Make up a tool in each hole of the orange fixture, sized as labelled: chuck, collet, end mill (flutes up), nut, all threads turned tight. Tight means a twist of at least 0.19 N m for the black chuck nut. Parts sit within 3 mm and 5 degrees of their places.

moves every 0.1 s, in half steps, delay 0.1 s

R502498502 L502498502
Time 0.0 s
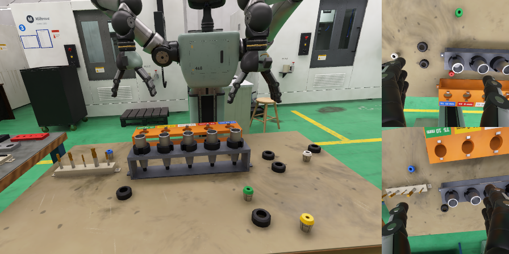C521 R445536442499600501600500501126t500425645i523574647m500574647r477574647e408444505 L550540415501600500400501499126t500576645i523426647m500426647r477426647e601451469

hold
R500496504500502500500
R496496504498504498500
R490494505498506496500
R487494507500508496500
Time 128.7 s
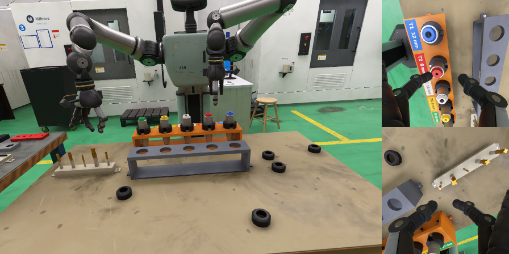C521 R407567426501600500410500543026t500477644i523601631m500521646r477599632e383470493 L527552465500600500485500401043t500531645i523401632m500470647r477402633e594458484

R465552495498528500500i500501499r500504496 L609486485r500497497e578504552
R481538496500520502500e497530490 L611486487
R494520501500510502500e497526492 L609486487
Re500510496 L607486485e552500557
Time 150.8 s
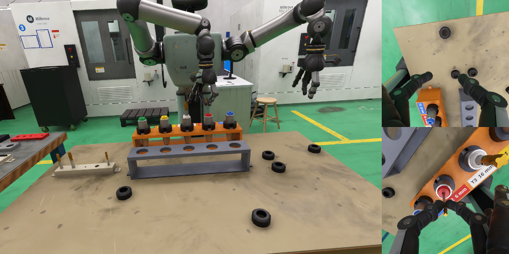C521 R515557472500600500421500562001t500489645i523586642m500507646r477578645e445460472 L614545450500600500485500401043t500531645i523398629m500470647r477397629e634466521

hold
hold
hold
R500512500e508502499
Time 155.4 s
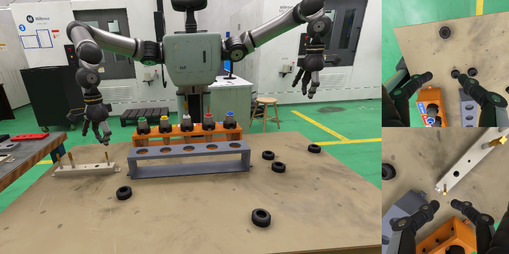C521 R413578426500600500422500563018t500481645i523602629m500517646r477602629e383479489 L614545450500600500485500401043t500531645i523398629m500470647r477397629e634466521

R500510500
R502530500500500502500
R502548500e502538484
R502556500e500546484
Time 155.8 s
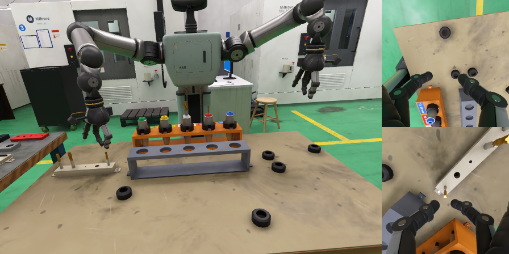C521 R414582426499600500422500563018t500481645i523602629m500517646r477602629e383481488 L614545450500600500485500401043t500531645i523398629m500470647r477397629e634466521

R498554502
R500542502
R500532504
R500524502
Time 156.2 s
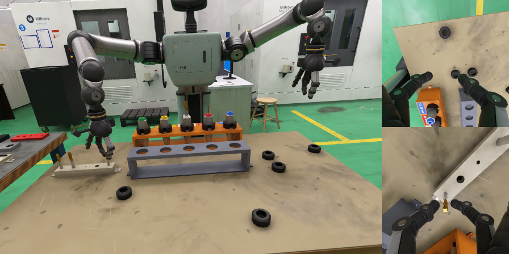C521 R414593426500600500422500563018t500481645i523602629m500517646r477602629e383488486 L614545450500600500485500401043t500531645i523398629m500470647r477397629e634466521

R498516502
R500506502
R500500502
hold
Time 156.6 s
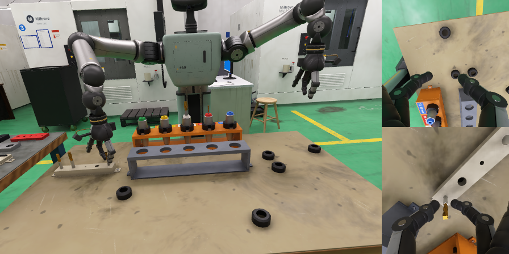C521 R414596426500600500422500563018t500481645i523602629m500517646r477602629e384490485 L614545450500600500485500401043t500531645i523398629m500470647r477397629e634466521

hold
Rt500503500m500497500
Rt500505500m500495500
Rt500505500
Rt500505500m500495500
Rt500505500m500495500
Rt500505500m500495500
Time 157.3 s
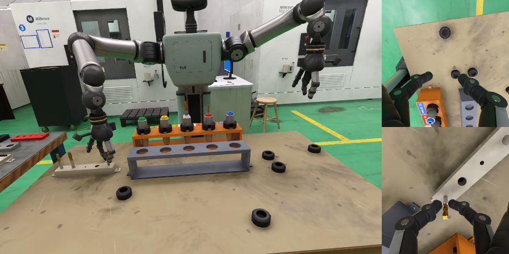C521 R414596426500600500422500563008t500486645i523602629m500512646r477602629e383490485 L614545450500600500485500401043t500531645i523398629m500470647r477397629e634466521

Rt500501500m500499500
Rt500503498i500498501m500494497r500499502
Rt500506497i500494505m500489495r500496504
Ri500494505m500490495r500494505
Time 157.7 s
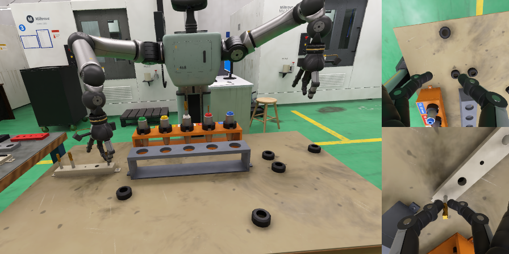C521 R414596426500600500422500563005t500488645i523602630m500510647r477602629e383490485 L614545450500600500485500401043t500531645i523398629m500470647r477397629e634466521

R500486502i500494505m500490496r500494505
R500464502i500494505r500494505
R507438507i500493505r500494505
R516422517i500493504r500493505
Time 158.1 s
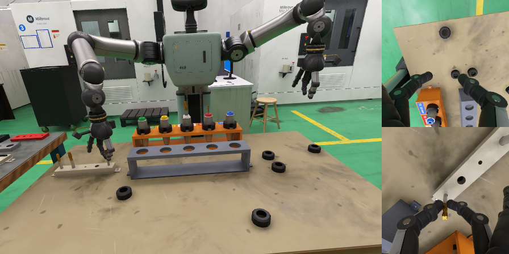C521 R414593426500600500422500563003t500488645i523595636m500509646r477596635e383489486 L614545450500600500485500401043t500531645i523398629m500470647r477397629e634466521

R533420529i500493504
R551430543i500493504
R562440552i500493504r500497502
R566446554i500493504r500496502e513460505
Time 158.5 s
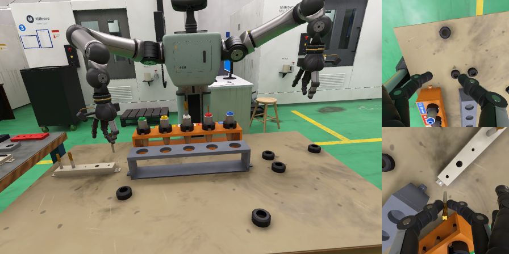C521 R421577432499600499422500563003t500488645i523586641m500509646r477589640e381482490 L614545450500600500485500401043t500531645i523398629m500470647r477397629e634466521

R568450557e518456502
R572452559e520462498
R570456559t500506497i500498501r500496502e524456498
R572458559e530452497
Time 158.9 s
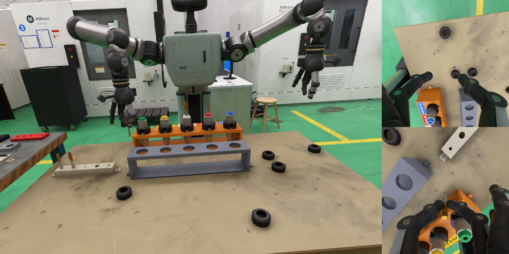C521 R436566444499600499422500563003t500488645i523579645m500509646r477585642e383473491 L614545450500600500485500401043t500531645i523398629m500470647r477397629e634466521

R572460561e530462495
R574460561502498498500t500506498r500497501e536458496
R572462561e542450498
R570466559r500497501e544456494
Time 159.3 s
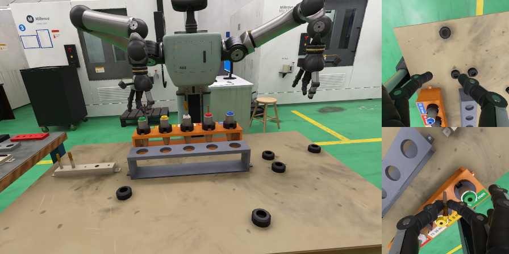C521 R452557456499600499422500562003t500488644i523578645m500509646r477581644e390463491 L614545450500600500485500401043t500531645i523398629m500470647r477397629e634466521

R560478552
R544496538
R526504523
R509502511
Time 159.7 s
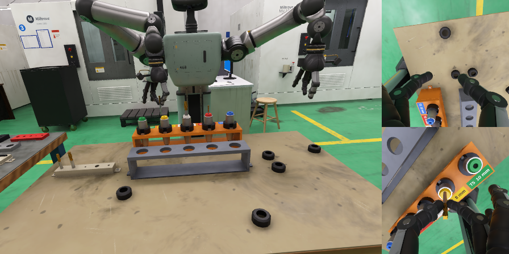C521 R465553467499600499422500562003t500488645i523578645m500509646r477578645e398457489 L614545450500600500485500401043t500531645i523398629m500470647r477397629e634466521

hold
hold
hold
R498506502502500500500
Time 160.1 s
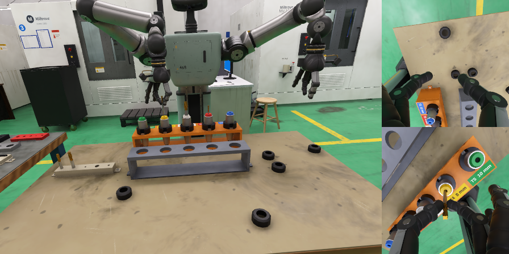C521 R466553468500600500422500562003t500488645i523578645m500509646r477578645e399457489 L614545450500600500485500401043t500531645i523398629m500470647r477397629e634466521

R498514504
R498514504
R498510502
R498508502
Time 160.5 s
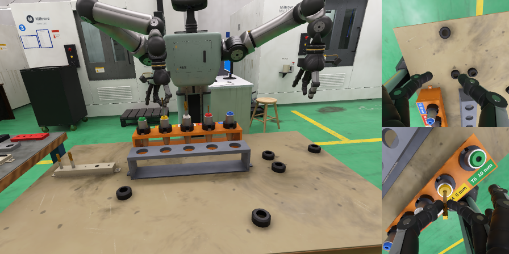C521 R466555469500600501422499562003t500488645i523578645m500509646r477578645e399458488 L614545450500600500485500401043t500531645i523398629m500470647r477397629e634466521

R498508502
hold
hold
hold
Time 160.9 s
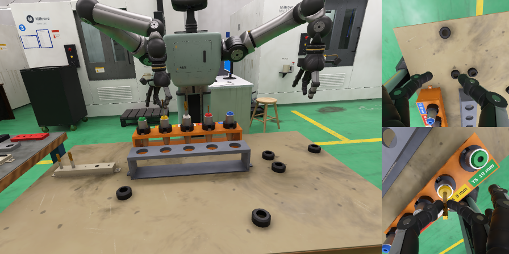C521 R466557469500600501422499562003t500488645i523578645m500509646r477578645e399459487 L614545450500600500485500401043t500531645i523398629m500470647r477397629e634466521

R498512504
R498526504
R496530502
R496528502
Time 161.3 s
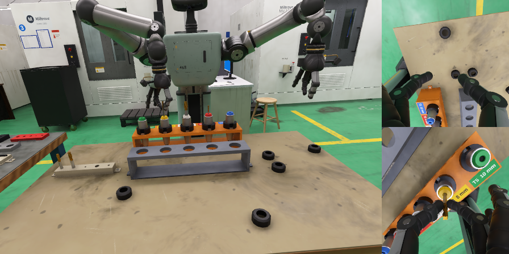C521 R466560469500600501422499562003t500488645i523578645m500509646r477578645e399460485 L614545450500600500485500401043t500531645i523398629m500470647r477397629e634466521

R498524502
R498518502
R498508502
hold
